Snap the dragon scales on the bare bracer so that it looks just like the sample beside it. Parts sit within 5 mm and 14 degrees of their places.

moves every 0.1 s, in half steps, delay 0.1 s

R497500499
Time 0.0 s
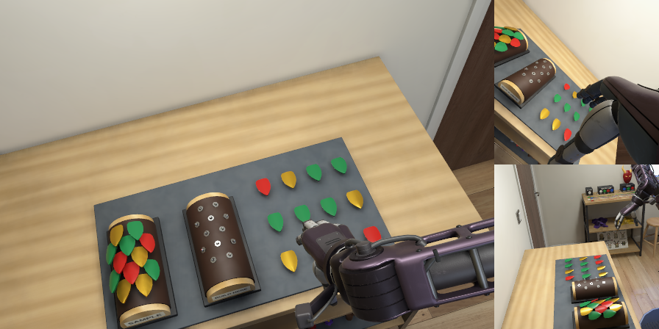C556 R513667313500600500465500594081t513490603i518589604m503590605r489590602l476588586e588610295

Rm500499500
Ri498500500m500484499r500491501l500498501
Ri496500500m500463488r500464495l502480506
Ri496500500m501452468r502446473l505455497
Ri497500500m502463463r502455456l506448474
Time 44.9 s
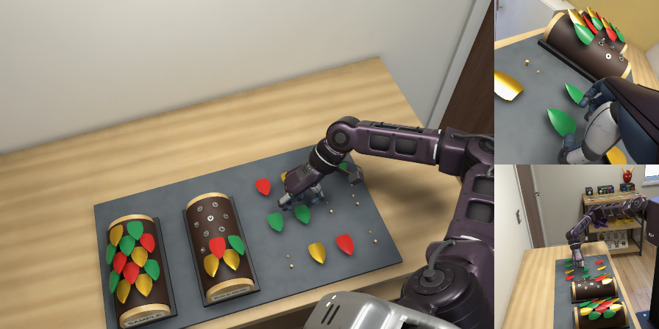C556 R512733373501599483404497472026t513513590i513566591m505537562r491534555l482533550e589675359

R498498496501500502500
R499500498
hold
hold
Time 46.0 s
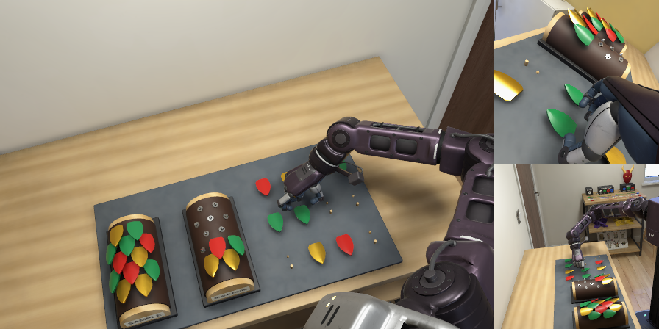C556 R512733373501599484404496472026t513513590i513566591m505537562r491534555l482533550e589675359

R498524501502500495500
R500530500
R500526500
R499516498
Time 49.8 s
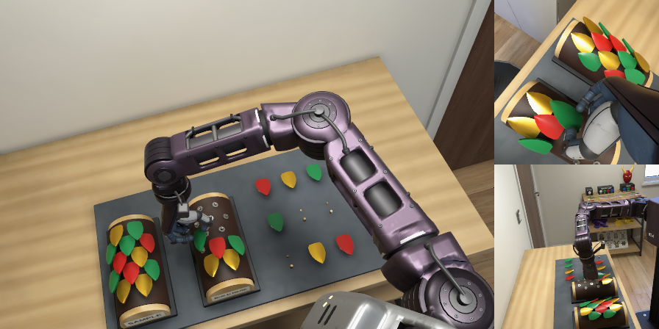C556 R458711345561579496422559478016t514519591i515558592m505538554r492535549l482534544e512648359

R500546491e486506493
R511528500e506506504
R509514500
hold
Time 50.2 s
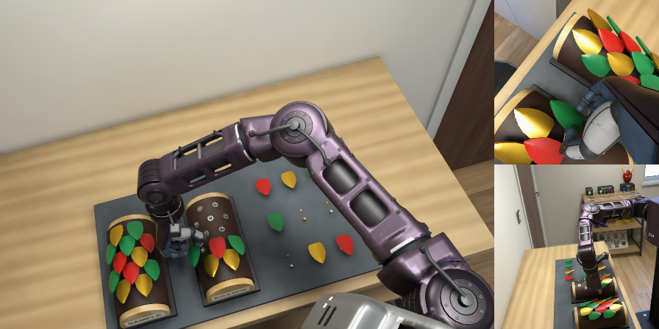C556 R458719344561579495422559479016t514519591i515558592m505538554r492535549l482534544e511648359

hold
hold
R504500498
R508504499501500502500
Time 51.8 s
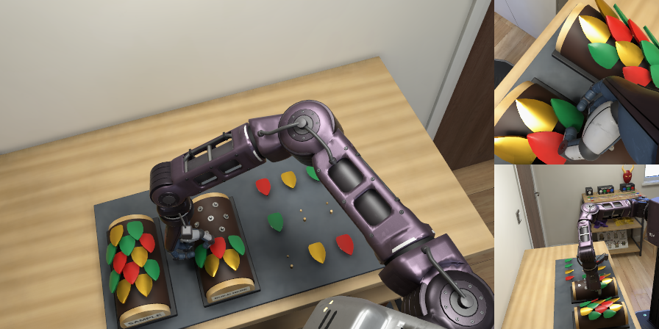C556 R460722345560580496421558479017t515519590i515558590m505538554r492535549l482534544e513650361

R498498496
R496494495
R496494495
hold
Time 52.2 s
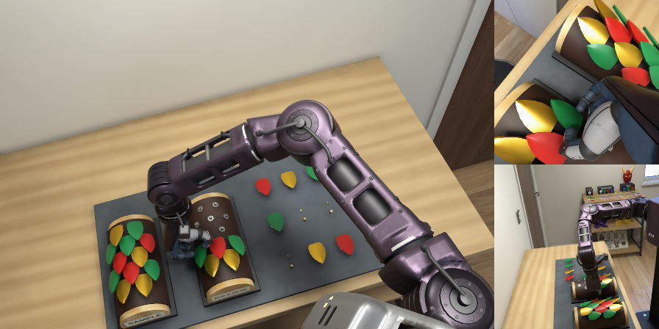C556 R460722344560579496422558479016t514519591i515558592m505538554r492535549l482534544e513650360

hold
Rt500502499i500497499
R498498496t501500500i500500499
R498496496t500498500i500502500
R496494495t500495500i500505500
R490484493t499492500i499508500m500499502r500500502l500500501
R486472493t499495500m500499504r500499504
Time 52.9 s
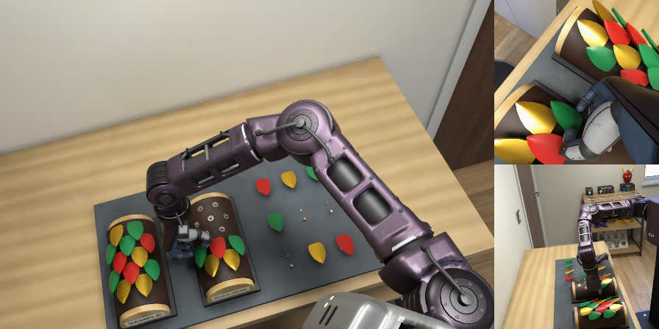C556 R459721344560580496422558479021t514516591i514561592m505538554r492535549l482534544e512649360

R492448493499500503500t499498499m500500505l500499505e503466497
R509432491499500507500m500500505r500500502l500499504
R549440496497498517500m500500505r500500502l500500503
R588462505496498526500l500500501
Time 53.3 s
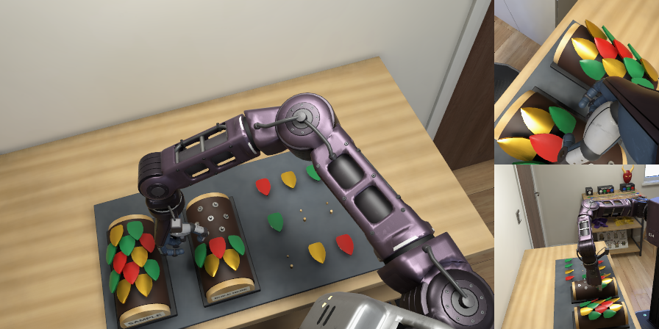C556 R459710343557582495419555478026t513513591i514566592m505537559r492534552l482533548e518641362

R611486512492500532500r500500502l500500501
R613500513491500535500r500500502e663508536
R608512511491498535500e663526521
R603518509492498536500l501500501e666540504
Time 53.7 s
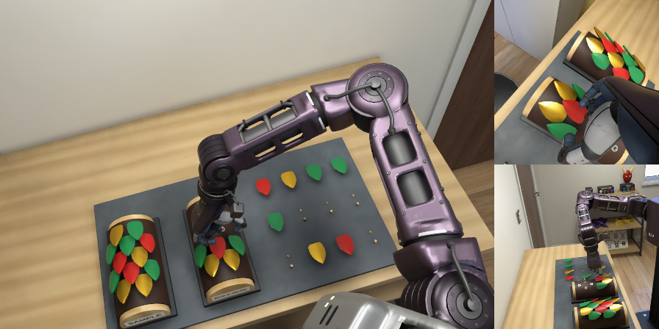C556 R480708346537593492409534476026t513513590i514566592m505537562r492534555l482533549e551642370

R603528511492498536500e667550486
R606536512491498535500
R602542511492498532500
R597550511494500527500
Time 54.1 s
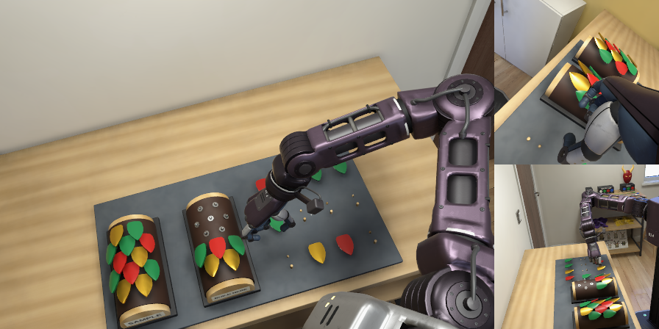C556 R500714348512598486404508473026t513513590i514566592m505537562r492534555l482533550e584653364

R586562512497500517500
R570570510497500508500
R544566506499498503500
R521554504
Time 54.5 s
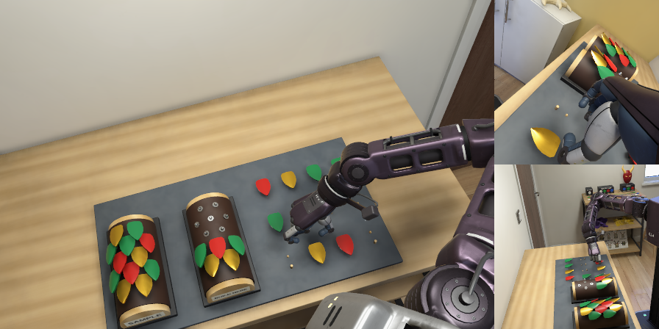C556 R517727350500599484404496473026t513513590i514566592m505537562r492534555l482533550e598660356

R504530500
hold
R499500498
hold
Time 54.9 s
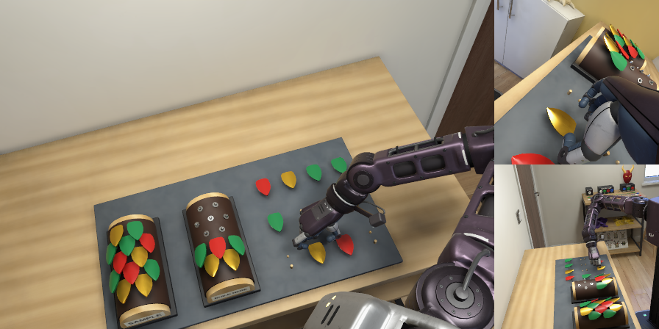C556 R518733351501599484404496472026t513513590i514566592m505537562r492534555l482533550e597660356

hold
R497512499499502498500
R496524500501502497500
R497530499501502497500
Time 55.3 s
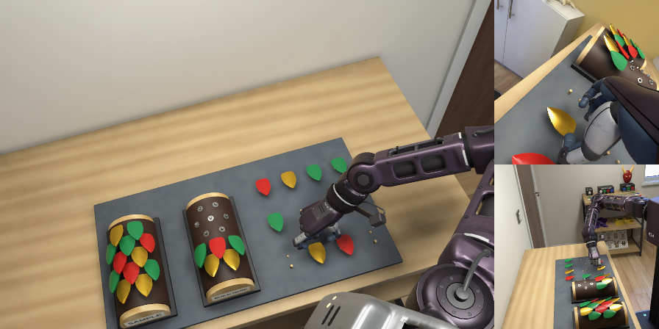C556 R518734351501599484404497473026t513513590i514566592m505537562r492534555l482533550e596661357

R497526499
R499516498
hold
hold
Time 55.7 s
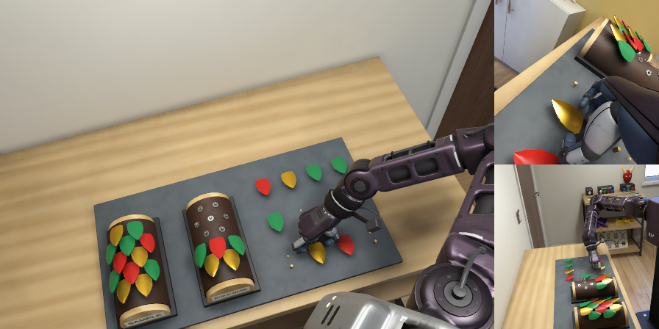C556 R518739351502599484404498473026t513513590i514566592m505537562r492534555l482533550e595662358

hold
Rt500505500i500495500
hold
Ri500495500
Ri501495500
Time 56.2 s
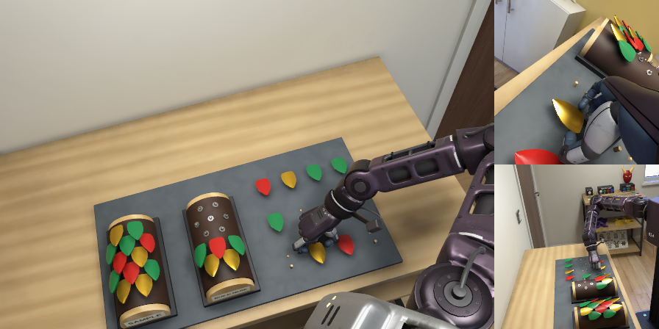C556 R518739351502599484404498473020t513516590i514562592m505537562r492534555l482533550e595662358

Ri501495500
Rt501501500i501495500
Rt501503500i500500499
Rt501502500i500499500
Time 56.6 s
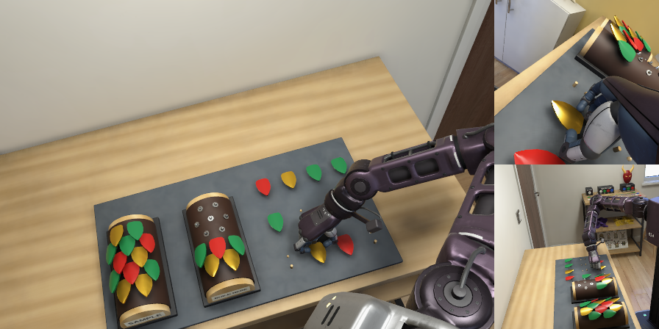C556 R518738351502599484404498473017t514518591i514558592m505537562r492534555l482533550e595662358

Rt500502499i500497499m500500499
Rt500503499i501494499m500500497r500500497l500500498
R497494499i501494498
R497482499t500503499i501494498m500500497
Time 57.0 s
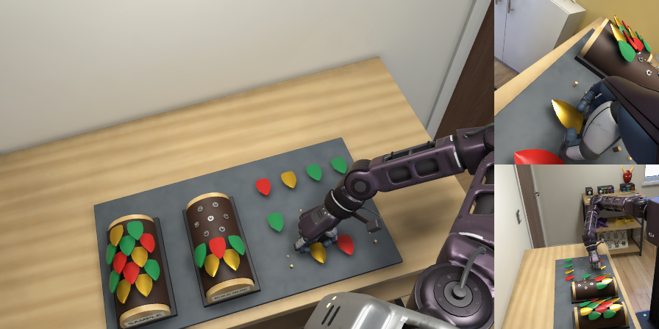C556 R518738351502599484404498473016t514519590i514558592m505537560r492534554l482533549e595662358

R485466500m500500497r500500498l500500498
R466454502499500503500r500500498
R441448505495500509500m500500497r500500498l500500498
R423446508491498515500
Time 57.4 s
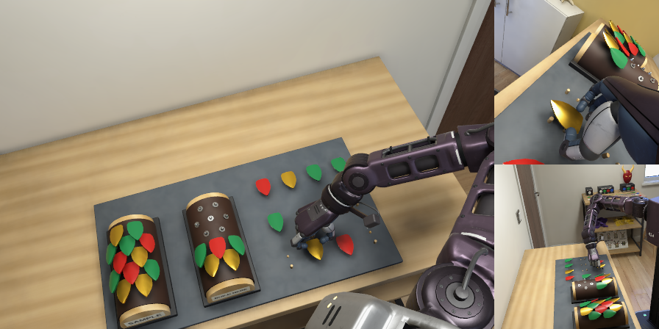C556 R514731351501599483404496473016t514519591i514558592m505537557r492534551l482533547e593660359

R411448512491498519500m500500498r500500498l500501498
R406450510490500522500e447496528
R403454509489500525500e440502527
R401458509489500525500e439504525
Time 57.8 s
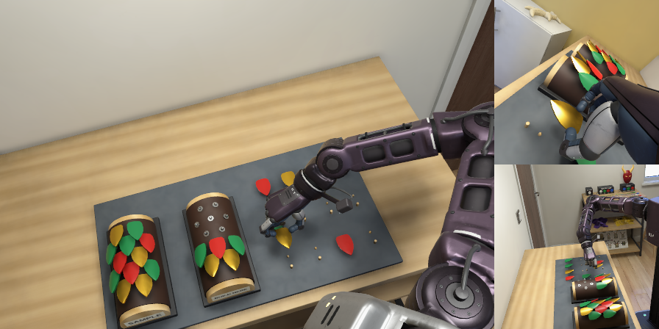C556 R495721353487596477405481473016t514519591i514558592m505537555r492534549l482534545e581660365

R405468508492500517500t499503498m500501499r500501499l500500499e436510522
R411476507496500511500e430506520
R427492504498500505500
R450508501
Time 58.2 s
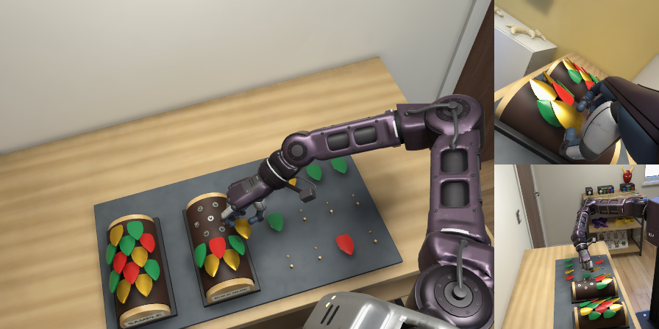C556 R476714355477593472408470474016t514519591i514558592m505538554r492535548l482534544e567661369

R475514498
R490508498
R498502496501500502500
hold
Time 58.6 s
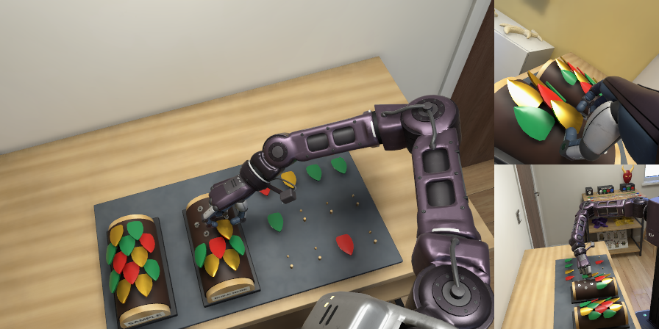C556 R471717355477593471408469474016t514519591i514558592m505538554r492535548l482534544e563662370

hold
R499498498
hold
R499502498
R498506496500502500500
R498510496
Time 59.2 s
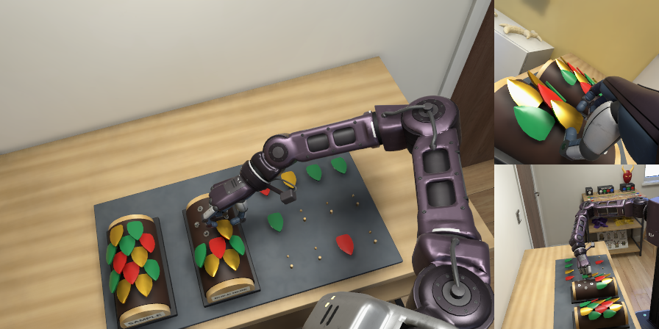C556 R471717355476593472409469474016t514519591i514558592m505538554r492535548l482534544e564663370

R498510496
R497512497
R494514496
R494518496
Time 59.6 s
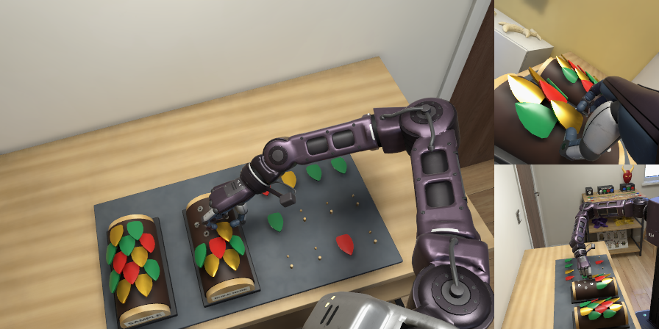C556 R470719355476593472408469475016t514519591i514558592m505538554r492535548l482534544e563664370

R492522497
R491526495
R489528496
R489530496
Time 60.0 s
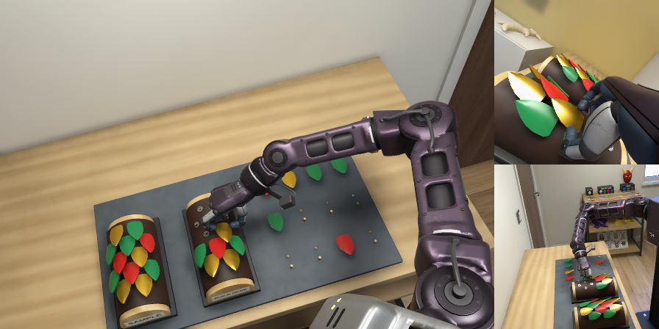C556 R470720355475593472409468475016t515520589i515559590m505538554r492535548l482534544e562665370

hold
R492520497
R497510497
R499500498
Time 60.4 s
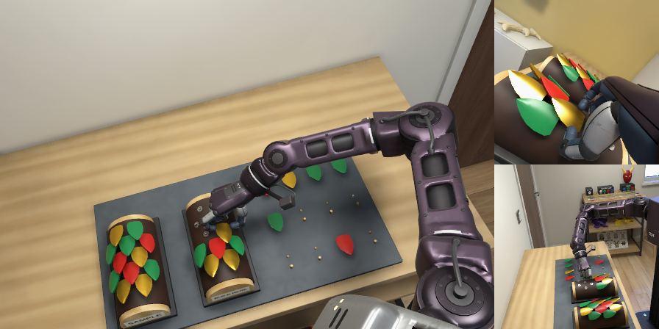C556 R470720355475593472409468475016t515520589i515559590m505538554r492535548l482534544e562665370

R501494497
R501492497
hold
hold
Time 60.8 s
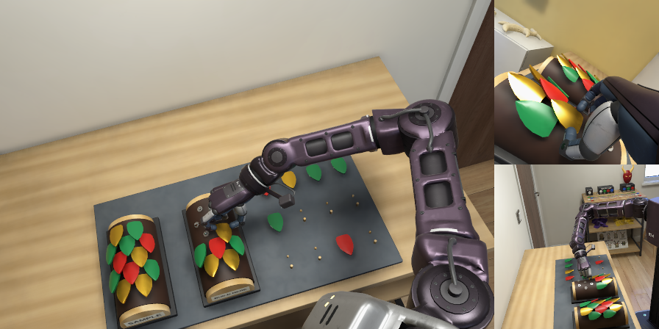C556 R470719355476593472408469475016t514519591i514558592m505538554r492535548l482534544e563665370

Rt500504498r499501500
hold
Rt500503498i501496498
Rt500501499i500499499r501500500
R501498497t500499500i500501500r501499500
R501496497t499496500i499503500
R502494499t499494500i499506500
R508484499t499494500i499508500m500499504r500500502l500499503
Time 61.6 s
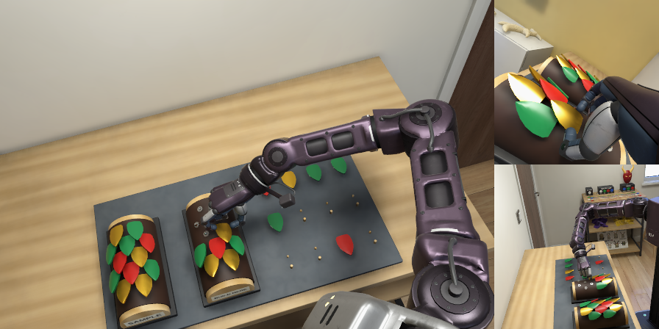C556 R470719355476593472408469475019t514517591i514559592m505538554r492535548l482534544e563664370

R523478498m500500505r500500503
R556482499503500497500m500500505r500499503e549478491
R585492499503500492500t500500499m500500504r499500502l501499503
R606502496506500489500m500499504r499500502
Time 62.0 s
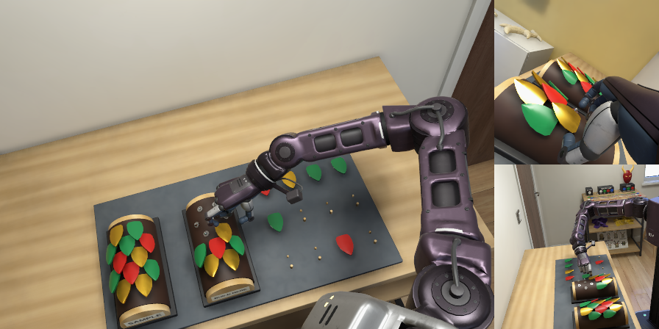C556 R478716356477594473408470475027t513512591i513566592m505538559r492534551l482533546e573660368

R612512496508500483500r500500502
R611522494509498481500l500500502
R611526494510498478500r500500502
R609530495508498479500
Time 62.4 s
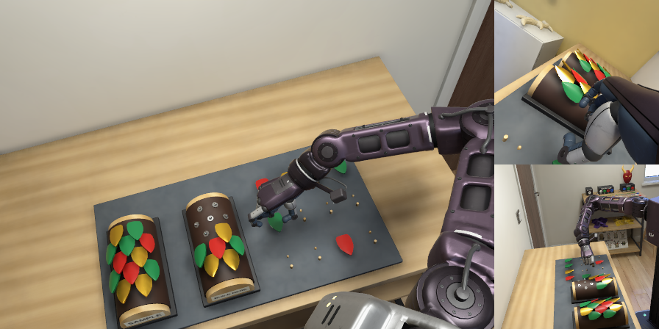C556 R501719355488597478405482473026t513513590i513566592m505536562r492534553l482533549e591659360

R610532497509500481500r500500502
R606538496507500486500
R597542496504498489500
R575542497
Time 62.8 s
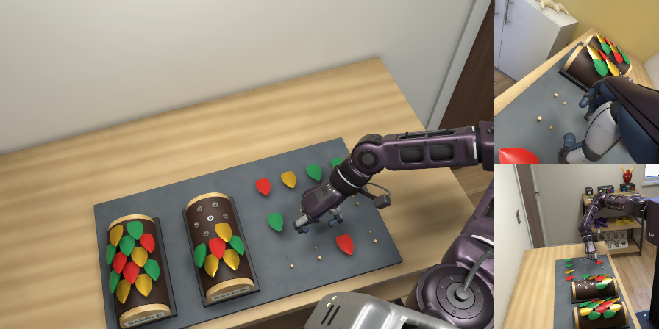C556 R524726355499599483404494473026t513513590i513566592m505536562r492534555l482533550e605660350

R548540498
R520524500
R506510499
hold
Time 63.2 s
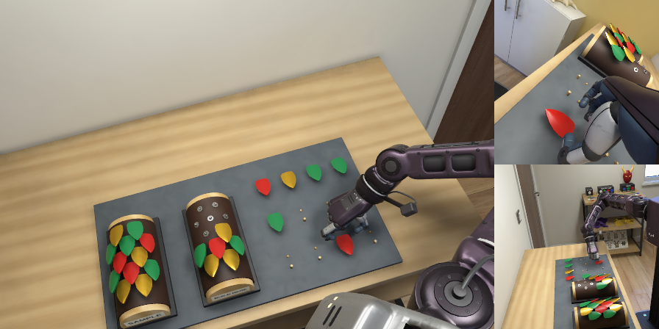C556 R533732355500599483404496472026t513513590i513566592m505536562r492534556l482533550e608660347

hold
hold
R495512498501502497500
R495524498503502497500
R496530500501502497500
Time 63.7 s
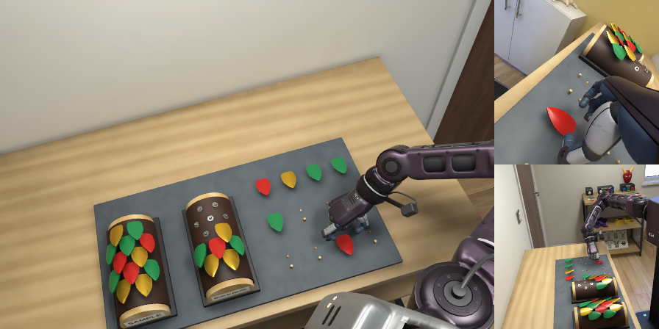C556 R533734355502599484404497472026t513513590i513566592m505537562r492534556l482533550e607660348

R497526499501502497500
R499516498
R499506498
hold
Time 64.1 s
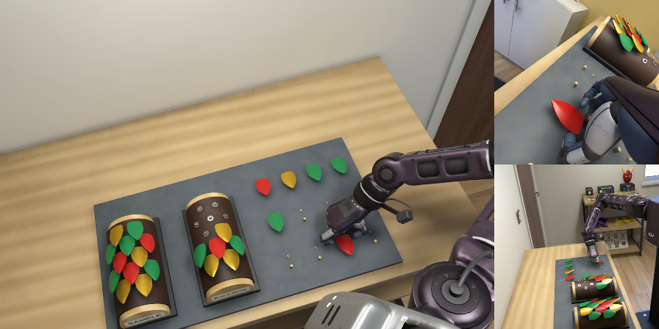C556 R533739355503599484404499473026t513513590i513566592m505537562r492534556l482533550e605661350

hold
Rt500504500i501495499
hold
Ri500495500
Rt500502500i500495500
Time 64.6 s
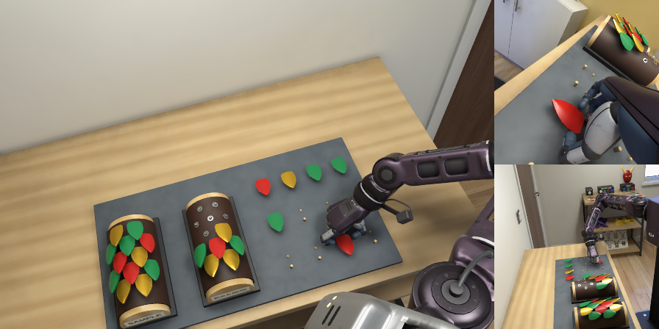C556 R533739355503599484404499473021t513516590i514562591m505536562r492534556l482533550e605661350

Ri500495500
Rt500497500i501495500
Rt500496500i501495500
Rt500501500i500499500
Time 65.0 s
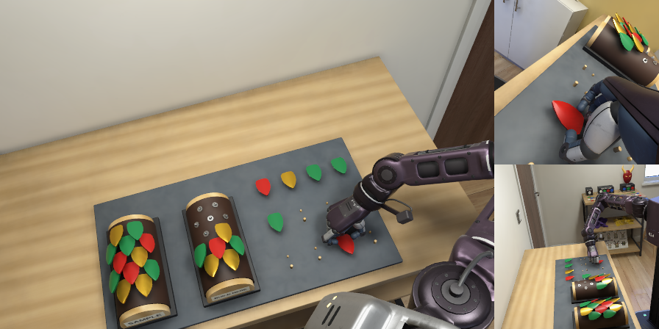C556 R533739355503599484404499473019t513516590i514558592m505536562r492534556l482533550e605661350

Rt500506499i500497498m500500498r500500498l500500499
Rm500500497l501500498
Rt501505499i501496498r500500497
Ri501495499m500500497l501500498
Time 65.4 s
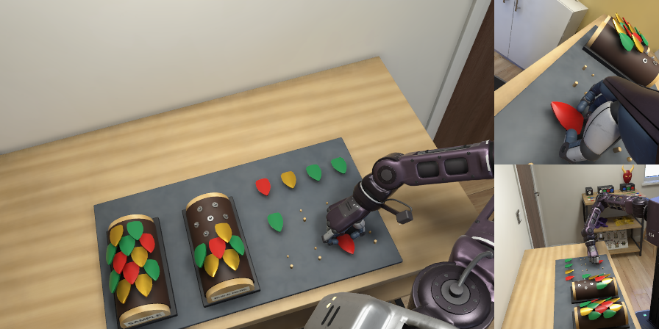C556 R533739355503599485404499473017t513518590i514558591m505537560r492534554l482533549e605661350

R497492499m500500497r500500498l500500498
R497480499t500503499r500500498l500500498
R488464497m500500497r500500498l500500498
R472448497
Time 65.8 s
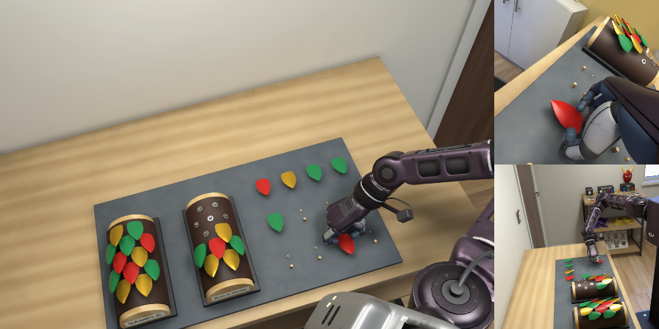C556 R533736355503599485404499473016t515519591i514558592m505537557r492534551l482533546e606660349

R450440496501500497500t499502499m500500498r500500498l500501498
R430438494500500491500
R412440494501500488500
R403446493501500487500m500501499r499501499l500501499
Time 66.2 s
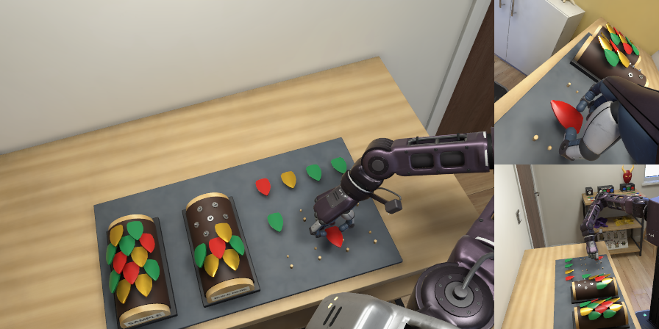C556 R522724354507599485404502473016t514519591i514558592m505537555r492534549l482534544e599659355

R400452492502500484500
R398456493503500481500
R394460493503500481500
R392464494502500484500e369440539
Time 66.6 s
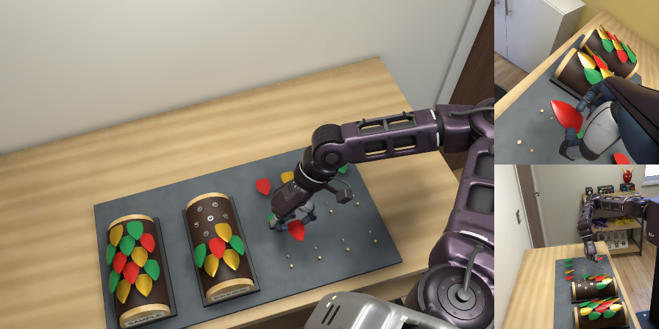C556 R502714353519597486405514473016t514519591i514558592m505538554r491535549l482534544e577656367

R394470493502502484500
R395474495504502485500
R393484491502500486500
R391490492501500488500
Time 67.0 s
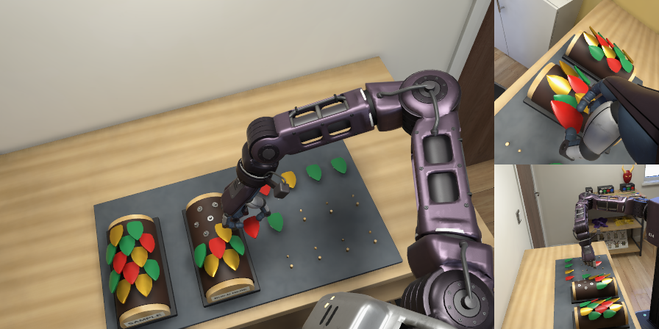C556 R480708352530595488407526474016t514519591i514558592m505538554r491535549l482534544e549647370

R401506494501500493500
R418526497
R449540499e445520490
R481542502
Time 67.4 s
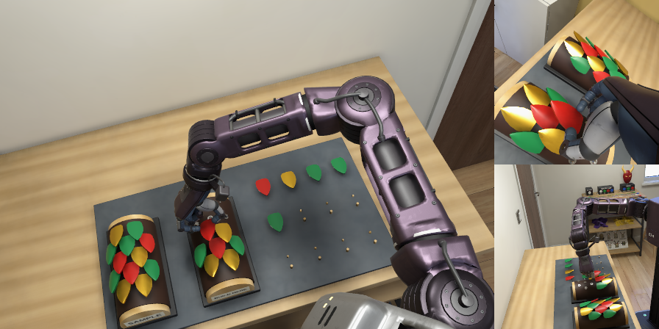C556 R461711352535593488409531474016t514519591i514558592m505538554r491535549l482534544e530649368

R501532502
hold
hold
hold
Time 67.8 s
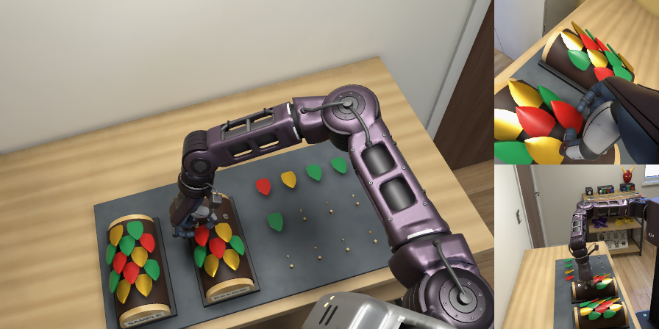C556 R460716352534593488408530474016t514519591i514558592m505538554r491535549l482534544e530651368

R501506497502502499500
R504512498
R504514500502502499500
R504512500
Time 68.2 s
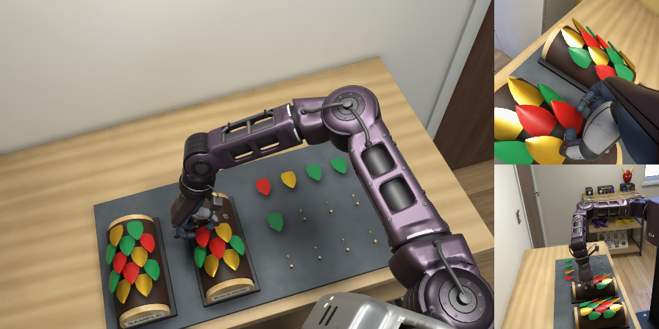C556 R461718353534593488408531475016t514519591i514558592m505538554r491535549l482534544e530652368

R505514498
R505516498t498502499r500501499
R506520499
R509526500
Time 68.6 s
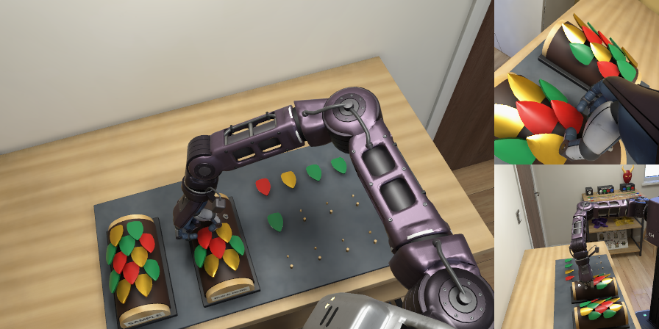C556 R461720353534593488408530476016t514519590i515558591m505538554r491535548l482534544e531653368

R509528500
R509530500t499503500
hold
R507528501
R504518500
R501506497
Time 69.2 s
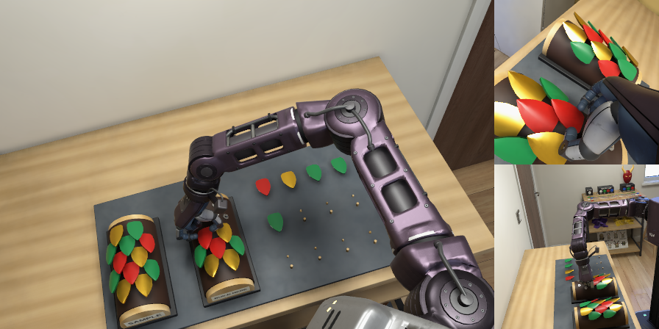C556 R462720353533594489408530476017t515519589i515558590m505538554r491536548l482534544e531654368

R498500496
R497494497
R498494496
hold
